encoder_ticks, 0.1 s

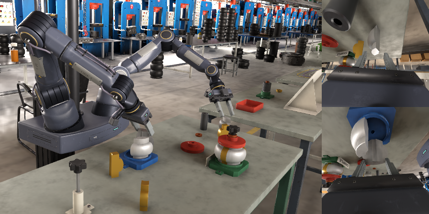R joints 27 29 36 111 -2 40 102, 437 -95 117, 6 58 -81, -99 11 0, 58. L joints 55 41 45 86 -20 33 -49, 596 365 102, 55 -33 -76, 52 85 0, 50. Torso joints 518. Base. Camera 1064 -1055 554, -48 83 -29, 85 52 6
2359,2379,2454,3309,2020,2502,3206,58,2678,2509,2563,3023,1821,2429,1489,50,518,0,0,2048

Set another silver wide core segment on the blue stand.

2357,2389,2448,3315,2016,2487,3202,47,2666,2524,2547,3027,1813,2405,1496,50,518,0,0,2048
